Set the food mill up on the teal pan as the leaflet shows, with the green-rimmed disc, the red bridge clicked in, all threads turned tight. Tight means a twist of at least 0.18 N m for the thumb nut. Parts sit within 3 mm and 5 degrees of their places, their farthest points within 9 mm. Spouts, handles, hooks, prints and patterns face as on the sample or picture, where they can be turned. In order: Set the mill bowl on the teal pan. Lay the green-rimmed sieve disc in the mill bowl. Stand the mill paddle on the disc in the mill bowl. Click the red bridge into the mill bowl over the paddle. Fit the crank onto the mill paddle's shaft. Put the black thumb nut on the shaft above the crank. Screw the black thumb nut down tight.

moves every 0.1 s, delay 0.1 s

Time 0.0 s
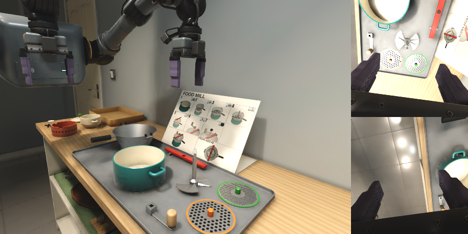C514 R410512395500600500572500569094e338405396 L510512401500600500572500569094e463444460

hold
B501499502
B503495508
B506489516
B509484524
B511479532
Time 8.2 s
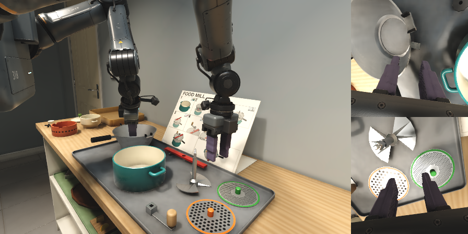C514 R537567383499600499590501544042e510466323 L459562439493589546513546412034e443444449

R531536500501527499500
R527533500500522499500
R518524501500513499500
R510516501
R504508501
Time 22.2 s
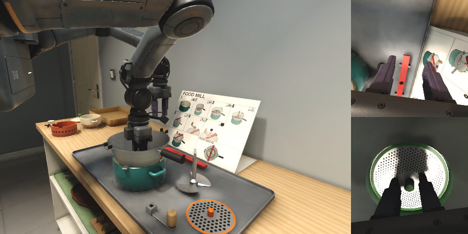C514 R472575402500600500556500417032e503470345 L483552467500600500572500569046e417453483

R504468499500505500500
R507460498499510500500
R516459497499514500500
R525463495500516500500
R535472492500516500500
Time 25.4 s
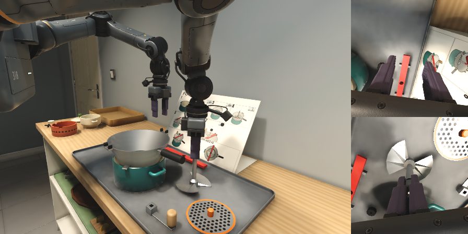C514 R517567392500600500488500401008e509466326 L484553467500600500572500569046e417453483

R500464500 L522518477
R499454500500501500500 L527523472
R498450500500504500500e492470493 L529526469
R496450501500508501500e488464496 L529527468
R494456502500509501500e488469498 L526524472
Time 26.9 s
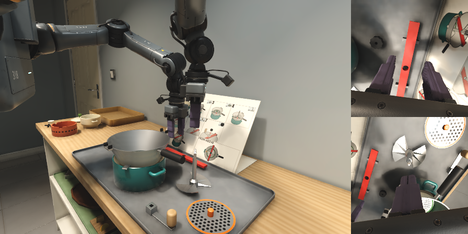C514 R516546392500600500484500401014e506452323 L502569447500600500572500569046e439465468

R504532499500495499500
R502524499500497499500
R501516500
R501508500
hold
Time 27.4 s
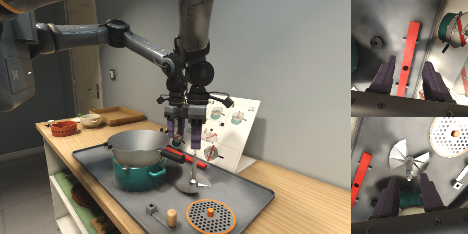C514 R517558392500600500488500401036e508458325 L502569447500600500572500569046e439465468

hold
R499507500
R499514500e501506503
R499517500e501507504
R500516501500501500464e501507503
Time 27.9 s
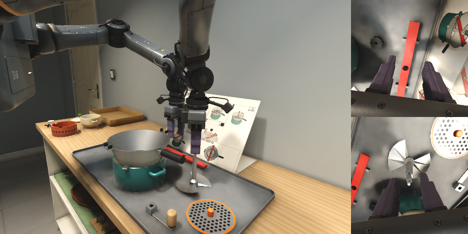C514 R517563392500600500488500401036e508460326 L502569447500600500572500569046e439465468

R500513500
R500508500
hold
hold
hold
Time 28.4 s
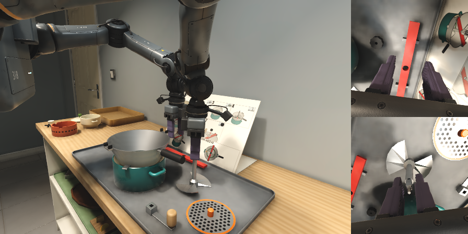C514 R517567392500600500487500401015e508463327 L502569447500600500572500569046e439465468

R500500500
hold
hold
R500489500 L506507494
R500476500 L513516486
R501462500 L518524479
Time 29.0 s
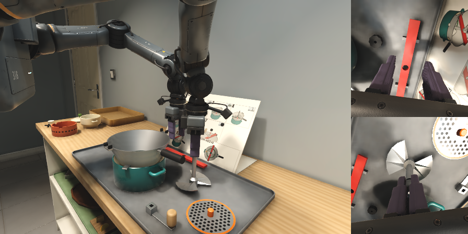C514 R517562392500600500487500401008e508460326 L505572445500600500572500569046e442468465

R499452500 L520528479
R497447501 L514525486
R497446501e489469493 L507519493
R495446502501502500500e487468494 L502510499
R493446502500504500500e482463496
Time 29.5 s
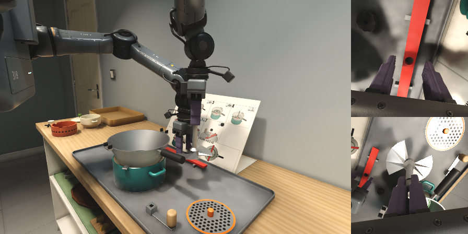C514 R516534392500600500486500401008e503444321 L511584438500600500572500569046e449477457

R490446502500507500500e476460499 L500500500
R488447503500509500500e475463499
R485449504500509500500e473465500
R481450505500509500500e472467501
R475453506500509500500e471470501
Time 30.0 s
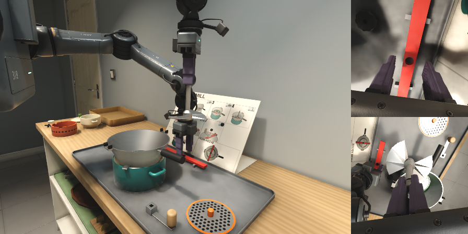C514 R509507394501600500473500404008e492427321 L511584438500600500572500569046e449477457

R469458507500509500500e471473502
R462466509500509501500e475479502
R456476511500509501500e477483502
R455494510500508500500e487491504
R458512509500508500500e501502506
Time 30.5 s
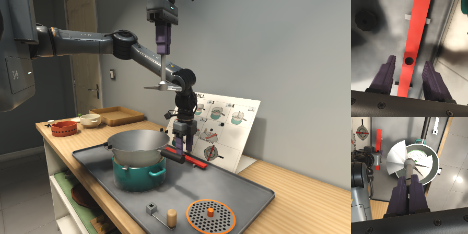C514 R486490399501600500455500411008e476413322 L511584438500600500572500569046e449477457

R467531508500508501500e513512509 L500500500
R475543506500509501500
R482550504500509500500
R488552503500509500500
R493553502500509500500
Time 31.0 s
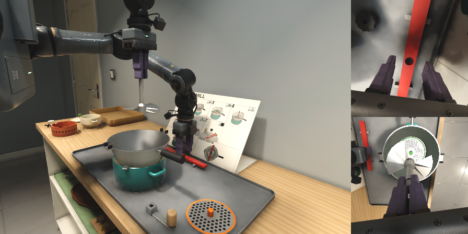C514 R474510401501600500442500418008e484421327 L511584438500600500572500569046e449477457

R495553501500509500500
R497551501500508500500
R498548501500507501500
R499537500
R500525500500501500500
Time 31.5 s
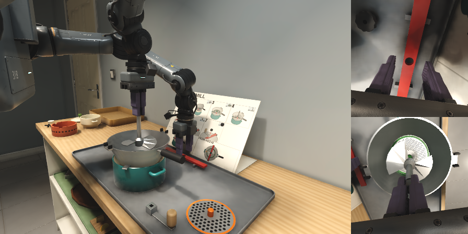C514 R471540402500600500431500428008e495439338 L511584438500600500572500569046e449477457

R500512500
R500503500
hold
hold
R501505500
R501512500
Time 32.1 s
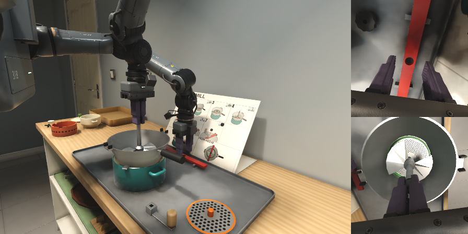C514 R472543402500600500430500428008e495441339 L511584438500600500572500569046e449477457

R500512500
R500509500
R500508500
R500508500500500500518
R500508500
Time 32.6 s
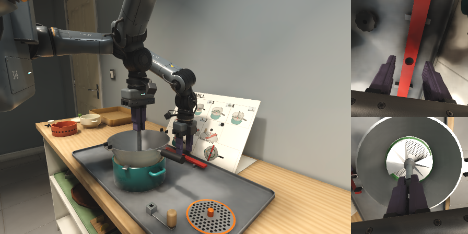C514 R472549402500600500430500428008e496444341 L511584438500600500572500569046e449477457

R500507499
R500504499e498499502
hold
hold
hold
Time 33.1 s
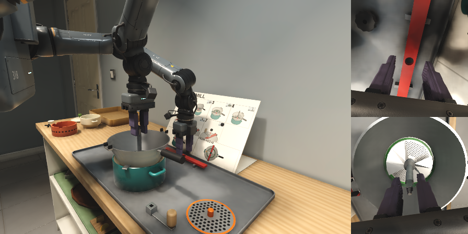C514 R472552402500600500430500428026e496445342 L511584438500600500572500569046e449477457

R500500500
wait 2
L500505500
L500510500
L500511500
L500508501500500500460
L500506500500500500460
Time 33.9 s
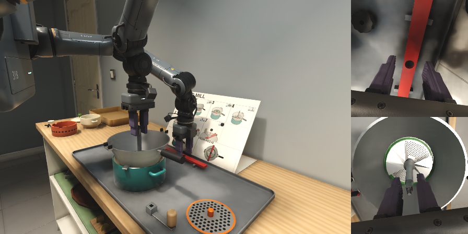C514 R472552402500600500430500428026e496445341 L511587438500600500572500569046e449480456

L500505500500500500460
L500503500
L500501500500500500460
L501500500500500500471
hold
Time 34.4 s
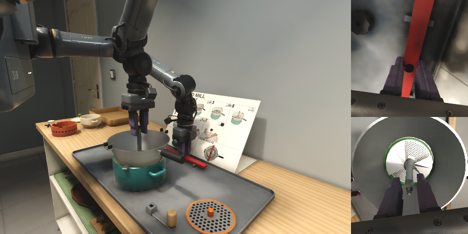C514 R472552402500600500430500428026e496445341 L511589438500600500572500569022e449481456

hold
hold
R500490500 L500490500
R500480500500500500520 L499479499e497484505
R502475497500502500500 L498465498500501500500e495472506
R503476491500506500500 L495456496500503500500
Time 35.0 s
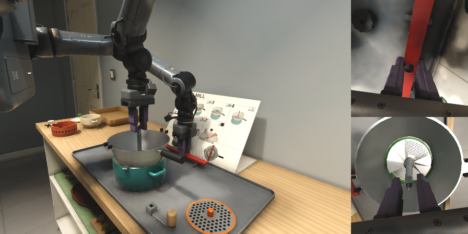C514 R472547402500600500430500428026e496443340 L511585438500600500572500569022e449478457

R508483478500516500500 L493451491500513500500
R512494464500525500500 L488452486500525501500
R515502457500531500500e515503459 L483453481500533501500
R516509455500534500500e514507458 L479457478500536500500
R516515456499535500500e514513459 L476461474500536500500
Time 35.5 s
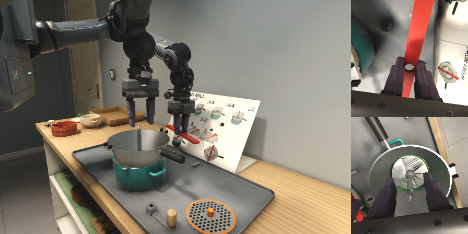C514 R477541388500600500410500457046e501440324 L506559432500600500591500541022e443458459

R515521458499535500500e513518462 L473466471500536501500
R513529463500535500500e512522468 L470471468500536501500
R511536469500536500500e512526476 L468474466500536501500
R508542477500535500500e511530487 L468476465500536501500
R506546484500534500500e510531495 L468479465499535501500
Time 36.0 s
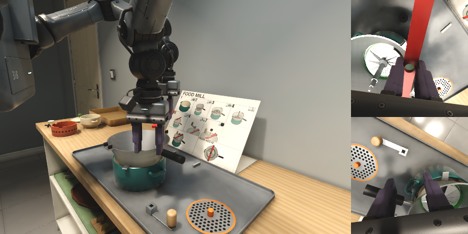C514 R485557365500600500405500530046e509455303 L488540414500600501594500467022e435437456

R504545490500531500500e509532500 L469486467499531501500
R502540495500526500500e508537501 L473493471500526500500
R501530497500516500500e506535498 L482503481500516500500
R500520499e503524500 L492510491500506500500
R501509501 L498508497
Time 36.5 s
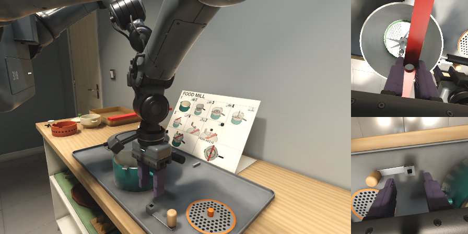C514 R486578361500600500427500569046e513472303 L475536399500600500569500428022e434433452

hold
R500500500 L500500500499500500500
hold
L500500501
L496505505
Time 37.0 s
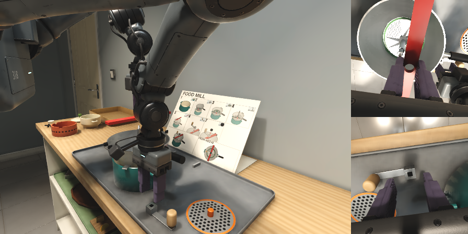C514 R487579361500600500427500568046e513472303 L475537399500600500569500428022e434433453

L492510508
L492515508
L495519506500499501500e504507502
L498521503
L499522500
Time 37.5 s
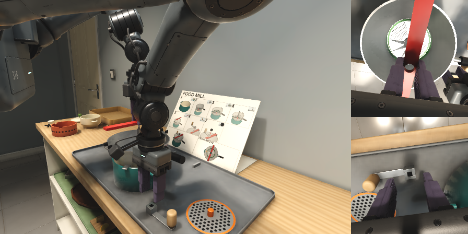C514 R487579361500600500427500568046e513472303 L472545402499600500570500428022e435437455

L500518500
L500513500
L500510500
L500509500
L499512500500500500500
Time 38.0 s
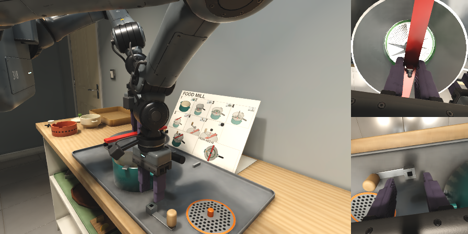C514 R487579361500600500427500568046e513472303 L472552402500600500570500428022e438441455

L498516499
L497519498
L497520498
L498515499
hold
